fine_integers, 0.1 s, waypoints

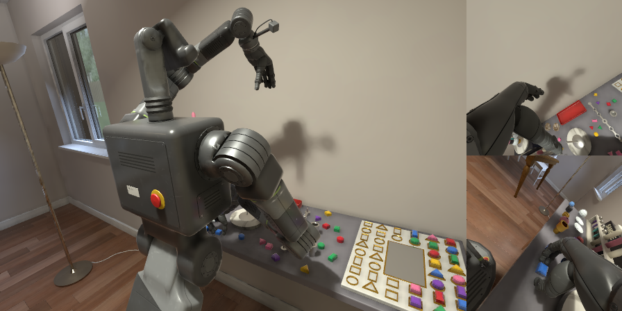R 260 105 15, 1 0 -100, -12 99 0, 32, tips 15 23 124, 24 70 125, 6 70 125, -10 41 66, -21 39 60. L 420 -64 591, 0 0 -100, -100 0 0, 96, tips 15 12 123, 21 -106 124, 4 -106 125, -13 -107 122, -28 -104 102. Base. Camera -379 -496 608, 76 58 -29, 58 -81 -9
26006,10487,1502,-1852,31293,56,3224,1505,2298,12445,2358,7029,12544,600,7015,12531,-967,4066,6620,-2148,3898,5977,41990,-6449,59108,22225,-22198,-19,9600,1507,1199,12309,2108,-10567,12423,400,-10621,12529,-1253,-10687,12155,-2814,-10439,10221,0,0,0

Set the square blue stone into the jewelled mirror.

26013,10465,1886,-1850,31294,57,3072,1508,2500,12446,2357,6884,12544,599,6874,12534,-974,4093,6625,-2047,3900,5980,41993,-6508,59107,22227,-22196,-17,9600,1507,1197,12309,2108,-10567,12423,400,-10621,12529,-1253,-10687,12155,-2814,-10439,10221,42,-56,0
